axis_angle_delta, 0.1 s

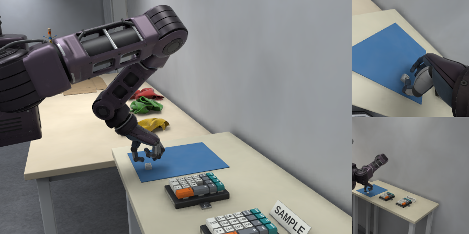R 393 -19 20, 0 0 -100, 93 -36 0, 12, tips 14 22 91, 15 57 92, 5 36 62, -9 34 56, -18 33 50. Base. Camera -20 -859 428, 50 82 -29, 85 -53 -4

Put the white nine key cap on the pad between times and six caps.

position: -0.1 0.2 -1.4; rotation: 0.07 0.03 1.00 0.6; gripper: 1.2; thumb: 0.0 0.0 -0.1; index: -0.1 0.0 -0.1; middle: 0.0 0.0 0.0; little: 0.0 0.0 0.0
base: 0.0 0.0 0.0
